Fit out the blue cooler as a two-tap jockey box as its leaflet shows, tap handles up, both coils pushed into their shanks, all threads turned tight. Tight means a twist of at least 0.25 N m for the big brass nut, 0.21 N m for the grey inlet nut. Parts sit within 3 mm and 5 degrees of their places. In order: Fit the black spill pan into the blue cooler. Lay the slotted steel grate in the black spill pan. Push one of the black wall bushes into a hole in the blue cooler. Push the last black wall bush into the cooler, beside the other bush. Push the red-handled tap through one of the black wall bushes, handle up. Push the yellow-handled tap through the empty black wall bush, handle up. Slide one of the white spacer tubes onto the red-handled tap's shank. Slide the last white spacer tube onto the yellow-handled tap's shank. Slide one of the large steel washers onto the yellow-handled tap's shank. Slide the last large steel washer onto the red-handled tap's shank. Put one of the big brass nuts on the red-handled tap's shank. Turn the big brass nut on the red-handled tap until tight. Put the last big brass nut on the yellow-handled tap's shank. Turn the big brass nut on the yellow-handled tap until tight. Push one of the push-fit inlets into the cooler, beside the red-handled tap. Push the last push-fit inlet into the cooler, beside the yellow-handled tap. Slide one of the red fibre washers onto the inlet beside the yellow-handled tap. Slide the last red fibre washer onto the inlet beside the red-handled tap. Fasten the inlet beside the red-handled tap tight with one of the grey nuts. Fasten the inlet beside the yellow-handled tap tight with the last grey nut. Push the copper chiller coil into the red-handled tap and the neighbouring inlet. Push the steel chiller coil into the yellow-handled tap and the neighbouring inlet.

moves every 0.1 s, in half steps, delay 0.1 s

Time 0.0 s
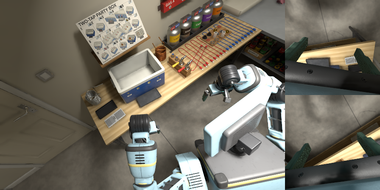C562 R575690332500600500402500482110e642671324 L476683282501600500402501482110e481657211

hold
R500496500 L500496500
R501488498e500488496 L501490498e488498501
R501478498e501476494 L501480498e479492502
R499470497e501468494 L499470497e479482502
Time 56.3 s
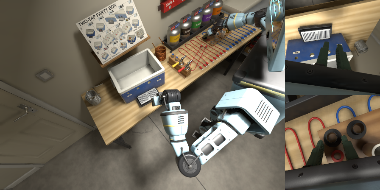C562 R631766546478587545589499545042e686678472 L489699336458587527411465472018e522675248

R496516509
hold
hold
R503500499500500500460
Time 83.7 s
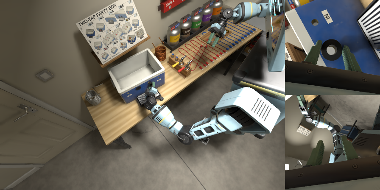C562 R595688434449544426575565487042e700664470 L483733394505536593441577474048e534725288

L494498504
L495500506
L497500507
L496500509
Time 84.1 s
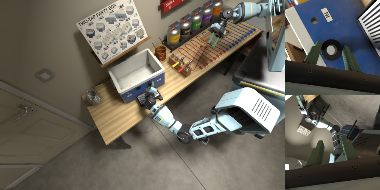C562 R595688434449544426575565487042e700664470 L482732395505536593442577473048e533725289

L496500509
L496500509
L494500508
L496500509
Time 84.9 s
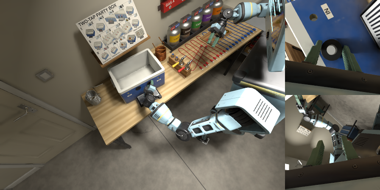C562 R595688434449544426575565488042e700664470 L480732398505537593442577473048e532724293

L498500504
hold
hold
L499500502500500500500
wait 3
L500500500
hold
hold
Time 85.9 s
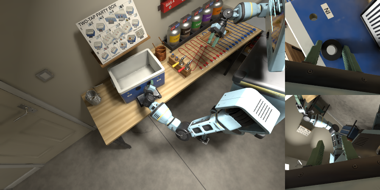C562 R595688434449544426575565487042e700664470 L480732398505537593442577473048e532724293

hold
L500500500500500500510
L500500500500500500508
hold
hold
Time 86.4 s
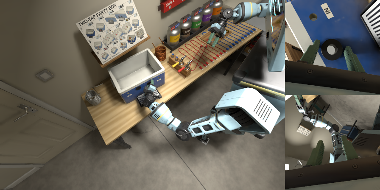C562 R595688434449544426575565487042e700664470 L480732398505537593442577473056e532724293

hold
L503500493
L506500487
L505500489
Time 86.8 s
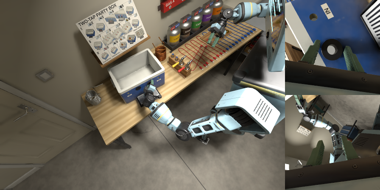C562 R595688434449544426575565487042e700664470 L481732397505537593442577473056e532724291

hold
hold
L499500502500500500474
hold
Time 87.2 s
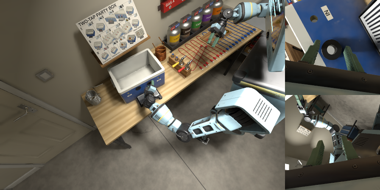C562 R595688434449544426575565487042e700664470 L481732396505537593442577473055e532724291

hold
L495510496498498499500
L493512497
L491512500
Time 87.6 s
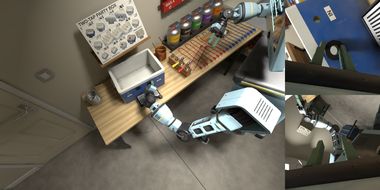C562 R596688434449544426575565487042e700664470 L482731397506535593442577475032e532724291

L489512504
L489512506
L489512506
L489512506
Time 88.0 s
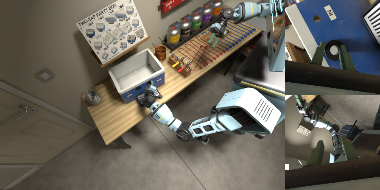C562 R596688434449544426575565488042e699664470 L482731398506535593442577475032e532724292

L487512505
hold
hold
hold
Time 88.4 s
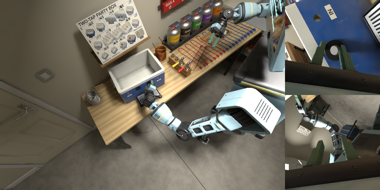C562 R596688434449544426575565488042e700664470 L482731398506535593442577475032e532724293

L498516481
L510516463495498502496
L545508459486512511509
L584480475483530523504
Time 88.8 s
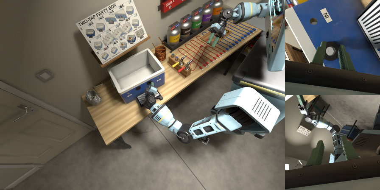C562 R595688434449544426575565487042e699664470 L485732393507540592438574473032e533724286

L609470497478542529500
L617466514474550532503
L616464525473554534500
L610468528473556534500
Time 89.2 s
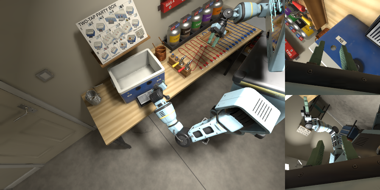C562 R595688434449544426575565488042e700664470 L513724395526561575413549490037e528719285

L602476538473556534500
L594482545475554535505
L588488553475554535500
L581494559473554534500
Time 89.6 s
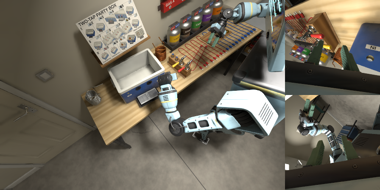C562 R595688434449544426575565488042e700664470 L530721403532578553405528516042e521712304

L576498565473554534500
L573502571475554535505
L571506576475554535500
L570508583475554535500
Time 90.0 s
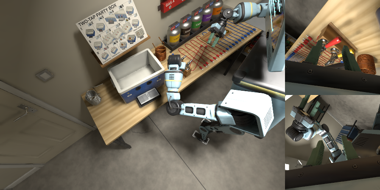C562 R595688434449544426575565488042e700664470 L546722418525594524414509550047e523701333

L568512588475554535500
L566514587476552533503
L553510572481542527500
L536506552488530521500e561450569
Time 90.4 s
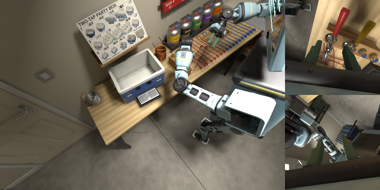C562 R595688434449544426575565488042e700664470 L560724436505600501437502578050e538686361

L519504526495516511500e531470534
hold
hold
R500500500
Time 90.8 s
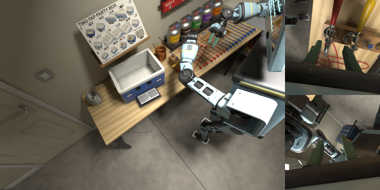C562 R595688434449544426575565488042e700664470 L562725439500600499443501582050e542682365

L500504500500500500497
L505520494502500501497
L508538486504502500493
L506550487
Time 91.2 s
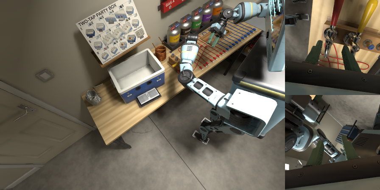C562 R595688434449544426575565487042e700664470 L564729437500600500444500583039e541686363

L502552496500500500488
L502548501
L502538501
L500522500
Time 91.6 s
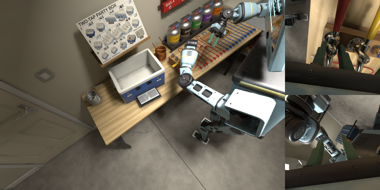C562 R595688434449544426575565487042e700664470 L564739437500600500444500583027e542691362

hold
hold
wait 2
L500502500
L500504500
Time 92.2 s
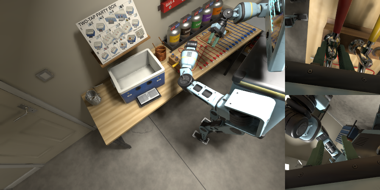C562 R595688434449544426575565487042e700664470 L564739437500600500444500583027e542691362

L500506500
L500508500
L500508500
L501508498
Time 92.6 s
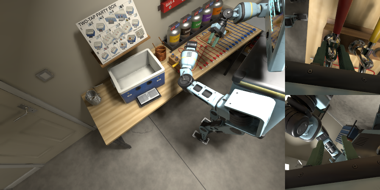C562 R595688434449544426575565487042e700664470 L564741437500600500444500583027e543692362

L501508498
L498508499
L498508499
L500500500
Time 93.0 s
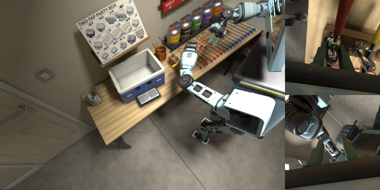C562 R595688434449544426575565488042e700664470 L564742437500600501444500583027e543692362

hold
hold
hold
hold
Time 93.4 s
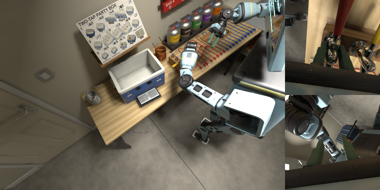C562 R595688434449544426575565488042e700664470 L564742437500600500444500583027e543692362

hold
hold
L498500499500500500472
hold
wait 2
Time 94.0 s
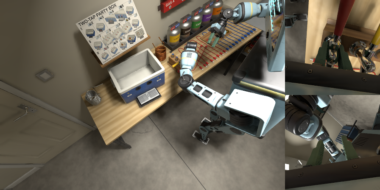C562 R595688434449544426575565487042e700664470 L564742437500600500444500583023e543692362

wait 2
L500492500
L500480500
L499462502
L501448503
L501424503
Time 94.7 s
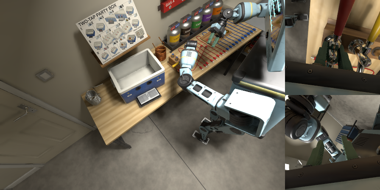C562 R595688434449544426575565488042e700664470 L564736437500600500444500583023e542690362

L499404502503500499500e481446507
L492398494509496500500e462440491
L480404486517494501500e446446473
L468424479528492502500e431462449
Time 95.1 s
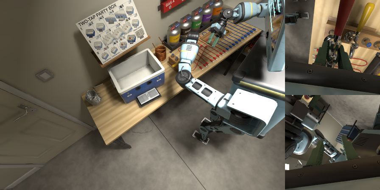C562 R595688434449544426575565487042e700664470 L561714435500600509441493581023e535678361

L461442469532488502500e431484435
L458456463529488509500e440496435
L456462462524490515500
L457466465520490518500
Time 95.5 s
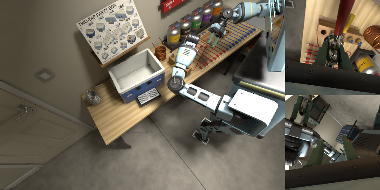C562 R595688434449544426575565487042e700664470 L553706428493596527437475573023e522676347

L455464464520490518500
L453464459522492519500
L450466455524496520500
L446468454525498522500
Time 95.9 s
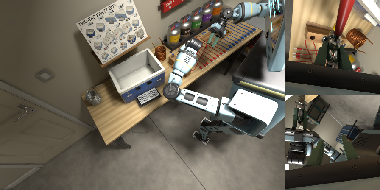C562 R595688434449544426575565487042e700664470 L541698418477587544439452562023e514675335

L445472451526498525500
L441474447528498526500
L441478442529500524500
L440482439529500524500
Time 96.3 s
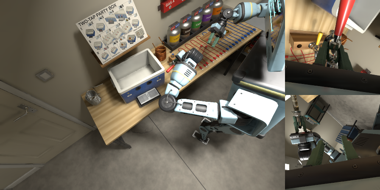C562 R595688434449544426575565487042e700664470 L530693409464572559448432551023e507676315

L439486437530500527500
L439488437530502527500
L438492434530502525500
L440498435529500522500
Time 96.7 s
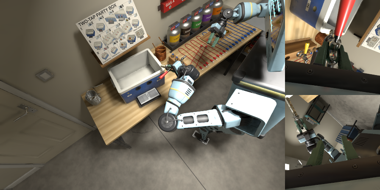C562 R595688434449544426575565487042e700664470 L517691395453549574462414533023e506680287

L439506437528500521500
L440514439526502521500
L443522441522504519500
L446530445521504516500
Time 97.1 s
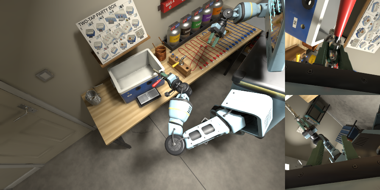C562 R595688434449544426575565487042e700664470 L504694382449527582475405516023e514680261

L449538448518504515500
L452548452515506511500
L453550454515506511500
L456552458513506510500
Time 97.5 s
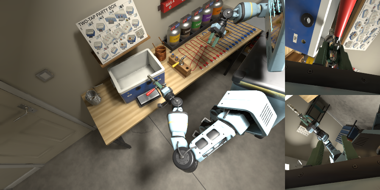C562 R595688434449544426575565487042e700664470 L492706371452512587484401504023e521678249

L459550459510506511500
L458550461507504514500
L458552461504504520500
L465544466502504519500
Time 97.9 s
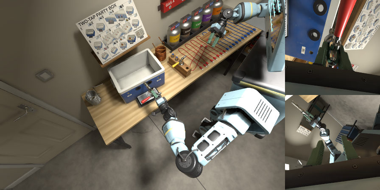C562 R595688434449544426575565487042e700664470 L484717363454504589493400501023e524680246

L473534472502504514500
L485516484502502510500e507518499
Le504512500
hold
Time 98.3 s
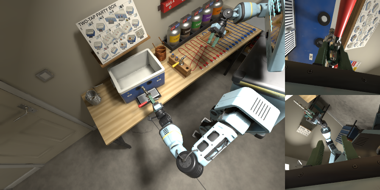C562 R595688434449544426575565488042e700664470 L480722359455501589499400501023e525683246

hold
hold
L500498500504500502500
L496502500504502502500
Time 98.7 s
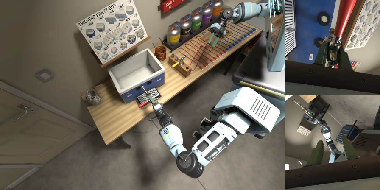C562 R595688434449544426575565487042e700664470 L480722359456500590500400500023e525683246

L481520498504506502500
L465534495504508502500
L459542494503508499500
L460536497503508499500
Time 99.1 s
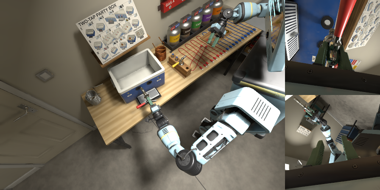C562 R595688434449544426575565487042e700664470 L473729359460499592499400499023e524687249

L467524509
L476512518504502502500
L489502515
L498500504
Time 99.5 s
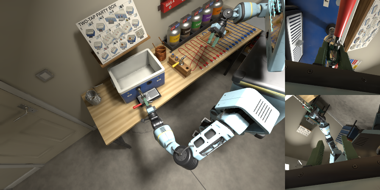C562 R595688434449544426575565487042e700664470 L468733362463499593500400498023e523691254

hold
hold
hold
hold
L499498502499500502500
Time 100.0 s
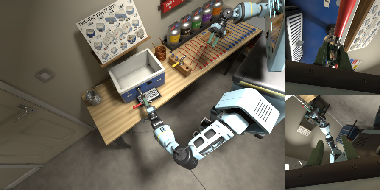C562 R595688434449544426575565487042e700664470 L468733361463499593499400499023e523691254

L498498504
L498496505498500504500
L497498507
L497496507
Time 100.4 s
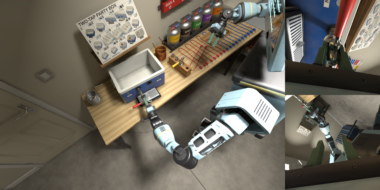C562 R595688434449544426575565488042e700664470 L468733362463500593501400501023e522691254

L495498511
L499500502
L500498500
hold
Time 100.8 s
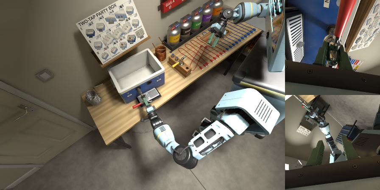C562 R595688434449544426575565487042e700664470 L468733362463500593501400501023e522691254

hold
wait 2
L499496502
L499494502
L498492504503498503500
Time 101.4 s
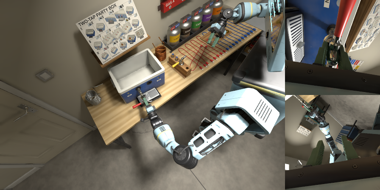C562 R595688434449544426575565488042e700664470 L468733362463501593501400501023e522691254

L497492507
L495494511
L493494515
L500496500
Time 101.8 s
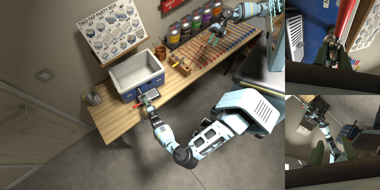C562 R595688434449544426575565488042e700664470 L468733362462501593502400501023e522692254

hold
L500500500502500501500
hold
hold
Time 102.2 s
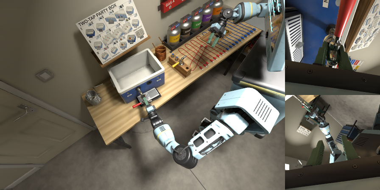C562 R595688434449544426575565487042e700664470 L468733362462500593502400500023e522692255

hold
L500496500
L501496498
L501496498503500499500
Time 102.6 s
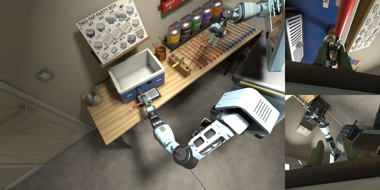C562 R595688434449544426575565487042e700664470 L467733362462500593502400501023e522691254

L499500502
L498500505
L498500508
L497498512
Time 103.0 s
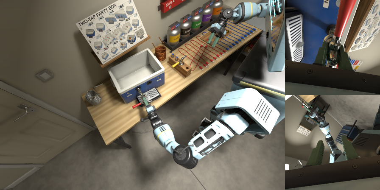C562 R595688434449544426575565488042e700664470 L467733362462500593501400500023e522692255

L500498500
L500498500
hold
hold
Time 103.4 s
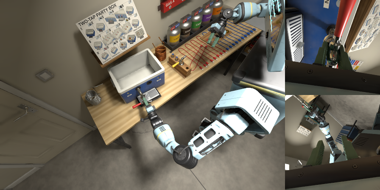C562 R595688434449544426575565487042e700664470 L467733362462500593501400500023e522692254

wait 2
L501498503
L504498502
L505498504501500503500
L501496507
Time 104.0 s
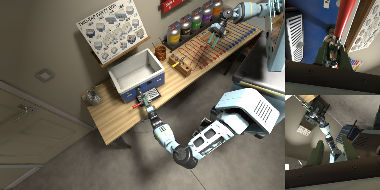C562 R595688434449544426575565487042e700664470 L468733362462500592501400501023e523692254

L499496511
L496496514
L500498500
hold
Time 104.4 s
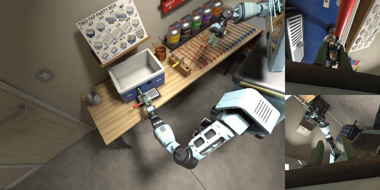C562 R595688434449544426575565488042e700664470 L468733362462500592502400501023e523692254

hold
L501496503
hold
hold
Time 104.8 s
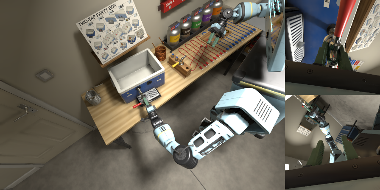C562 R595688434449544426575565488042e700664470 L468733362462500592502400501023e523692254

hold
L500494500
L498494499503502499500
L495494502
L494496504
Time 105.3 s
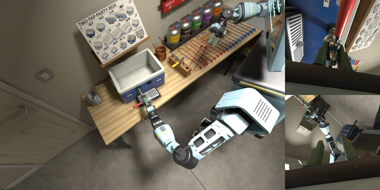C562 R595688434449544426575565488042e700664470 L468733362463501593501400501023e522691254

L494498508
L494498513
L499498502
hold
